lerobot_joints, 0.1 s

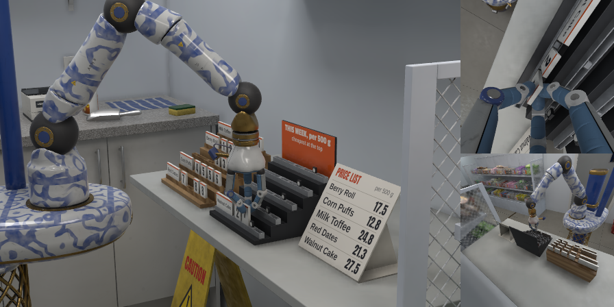R joints 23 29 3 104 -1 47 -35, 489 -154 68, 1 1 -100, 96 27 1, 0, tips 0 -11 146, 5 5 145, -5 5 145. Torso joints 535. Base. Camera 193 -1664 571, 16 96 -24, 98 -17 -2
{"j1.pos": 22.7, "j2.pos": 28.7, "j3.pos": 3.2, "j4.pos": 104.4, "j5.pos": -1.0, "j6.pos": 46.8, "j7.pos": -35.1, "grip.pos": 0, "thumb_x.pos": 0.0, "thumb_y.pos": -10.9, "thumb_z.pos": 145.9, "index_x.pos": 4.8, "index_y.pos": 4.7, "index_z.pos": 145.4, "middle_x.pos": -5.3, "middle_y.pos": 4.8, "middle_z.pos": 145.3, "t1.pos": 535.0, "forward.pos": 0.0, "left.pos": 0.0, "turn_left.pos": 0.0}

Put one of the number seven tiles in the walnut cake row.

{"j1.pos": 22.7, "j2.pos": 29.2, "j3.pos": 3.1, "j4.pos": 104.9, "j5.pos": -1.0, "j6.pos": 45.7, "j7.pos": -35.1, "grip.pos": 6, "thumb_x.pos": 0.0, "thumb_y.pos": -17.9, "thumb_z.pos": 146.9, "index_x.pos": 14.8, "index_y.pos": 8.7, "index_z.pos": 146.4, "middle_x.pos": -14.3, "middle_y.pos": 8.8, "middle_z.pos": 146.3, "t1.pos": 535.1, "forward.pos": 0.0, "left.pos": 0.0, "turn_left.pos": 0.0}
